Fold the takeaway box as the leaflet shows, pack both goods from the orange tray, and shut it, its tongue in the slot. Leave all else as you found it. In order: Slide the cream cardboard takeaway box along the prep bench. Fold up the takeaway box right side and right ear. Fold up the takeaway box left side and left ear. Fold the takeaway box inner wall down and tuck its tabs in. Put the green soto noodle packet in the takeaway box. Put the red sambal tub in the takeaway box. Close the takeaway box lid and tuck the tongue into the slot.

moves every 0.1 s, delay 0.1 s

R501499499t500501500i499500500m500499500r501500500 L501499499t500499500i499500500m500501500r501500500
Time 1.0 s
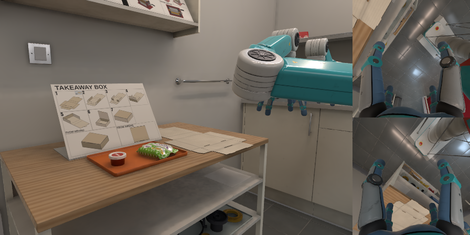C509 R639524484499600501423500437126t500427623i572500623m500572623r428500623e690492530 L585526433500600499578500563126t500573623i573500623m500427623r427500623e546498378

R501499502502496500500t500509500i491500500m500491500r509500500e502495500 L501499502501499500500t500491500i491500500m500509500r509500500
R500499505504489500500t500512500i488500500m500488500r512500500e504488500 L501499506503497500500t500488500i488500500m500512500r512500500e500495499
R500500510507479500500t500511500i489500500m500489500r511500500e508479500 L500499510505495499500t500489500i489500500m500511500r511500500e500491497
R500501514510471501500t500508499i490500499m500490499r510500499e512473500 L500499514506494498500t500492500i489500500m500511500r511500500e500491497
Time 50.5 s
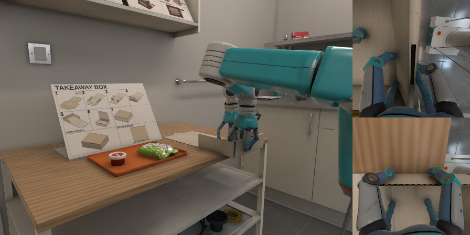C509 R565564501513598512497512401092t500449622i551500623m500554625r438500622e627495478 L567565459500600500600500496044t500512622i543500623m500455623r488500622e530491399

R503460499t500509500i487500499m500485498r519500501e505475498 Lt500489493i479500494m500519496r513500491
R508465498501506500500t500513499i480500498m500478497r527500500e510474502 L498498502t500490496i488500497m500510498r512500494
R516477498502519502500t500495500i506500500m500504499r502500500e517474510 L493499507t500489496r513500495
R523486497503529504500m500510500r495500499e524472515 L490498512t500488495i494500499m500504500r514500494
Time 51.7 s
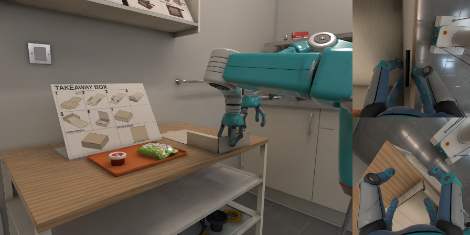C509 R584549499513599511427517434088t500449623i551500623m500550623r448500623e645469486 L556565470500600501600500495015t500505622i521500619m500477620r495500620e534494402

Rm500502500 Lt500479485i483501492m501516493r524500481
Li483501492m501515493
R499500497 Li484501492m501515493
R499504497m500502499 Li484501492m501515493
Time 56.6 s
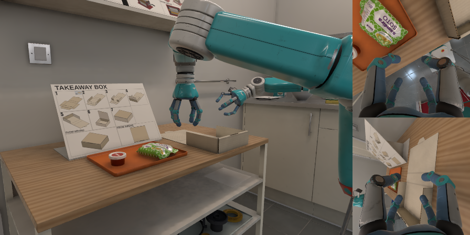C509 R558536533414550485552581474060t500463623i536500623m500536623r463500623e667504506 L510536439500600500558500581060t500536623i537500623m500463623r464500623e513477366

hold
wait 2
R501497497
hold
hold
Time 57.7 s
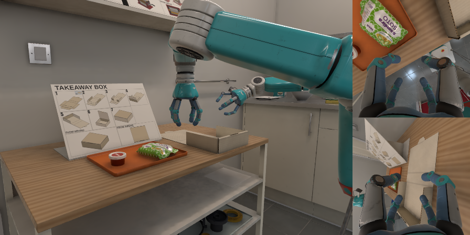C509 R557535533415550485552581474060t500463623i536500623m500536623r463500623e667503507 L509536439500600500558500581060t500536623i537500623m500463623r464500623e512477367

B544500500
B553500500
B558500500
B559500500
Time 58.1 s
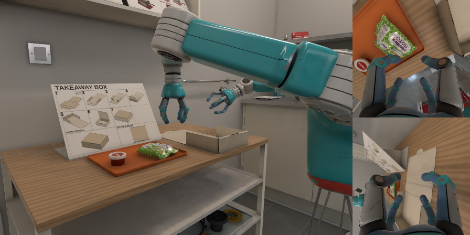C509 R545535547415550485552581474060t500463623i536500623m500536623r463500623e655503521 L498536454500600500558500581060t500536623i537500623m500463623r464500623e501477381

B556500500
B550500500
B540500500
B526500500
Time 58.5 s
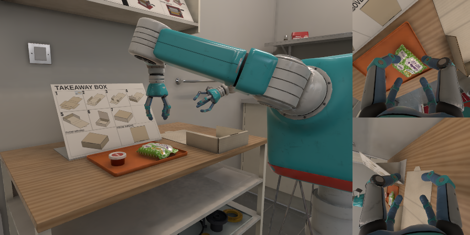C509 R530536566415550485552581474060t500463623i536500623m500536623r463500623e640503539 L482536472500600500558500581060t500536623i537500623m500463623r464500623e486477399

B512500500
hold
hold
hold
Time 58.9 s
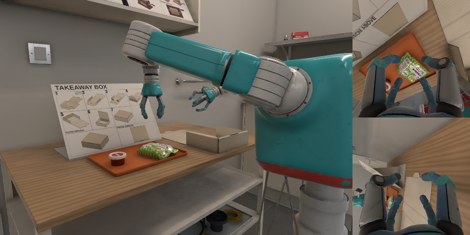C509 R526535571415550485552581474060t500463623i536500623m500536623r463500623e636503544 L478536477500600500558500581060t500536623i537500623m500463623r464500623e481477404

hold
hold
hold
hold
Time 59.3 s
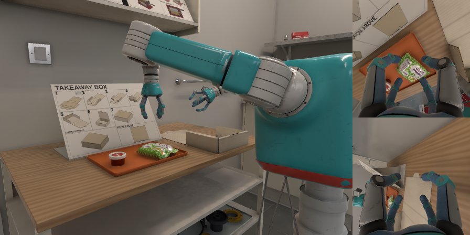C509 R526535571415550485552581474060t500463623i536500623m500536623r463500623e635503544 L478536477500600500558500581060t500536623i537500623m500463623r464500623e481477404

hold
L502505491t500508500i508500500m500492500r491500500
L504512481t500517500i516500500m500484500r483500500
L505520470500501500500t500522500i523500500m500476500r476500500
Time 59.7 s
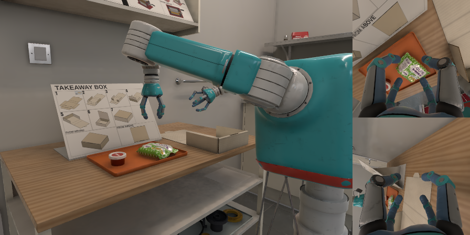C509 R526535571415550485552581474060t500463623i536500623m500536623r463500623e635503544 L478537476500600500558500581063t500538623i538500623m500462623r462500623e481477403

L506525465t500526500i527500500m500473500r473500500
L506527466500501500500t500521499r480500499
L505527471500501500500t500512499i513500499m500487499r487500499
L504527480t500505499
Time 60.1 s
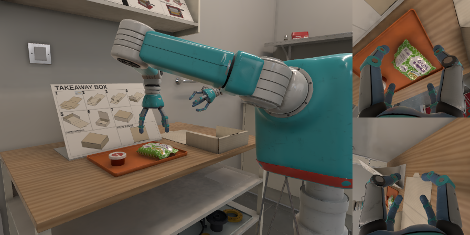C509 R526535571415550485552581474060t500463623i536500623m500536623r463500623e635503544 L481548462500600500560500580121t500568624i567500624m500433624r433500624e477480391

L502526489i503500500
L501524496
L500520499
L500511500500500501500
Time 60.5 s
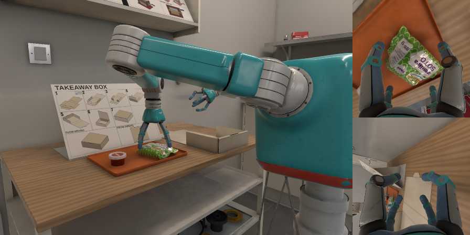C509 R526535571415550485552581474060t500463623i536500623m500536623r463500623e635503544 L482560457500600500560500580126t500573623i573500623m500427623r427500623e475485387

hold
hold
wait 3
L500499500
hold
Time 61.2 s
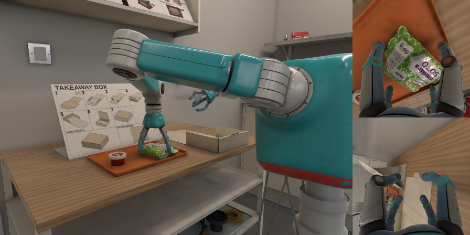C509 R526535571415550485552581474060t500463623i536500623m500536623r463500623e635503544 L481563457500600500560500580126t500573623i573500623m500427623r427500623e475486388

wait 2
L500500499t500490500i491500500m500509500r508500500
L500501499t500487500i488500500m500513500r512500500
Lt500488500i489500500m500512500r511500500
Lt500492500i490500500m500511500r511500500
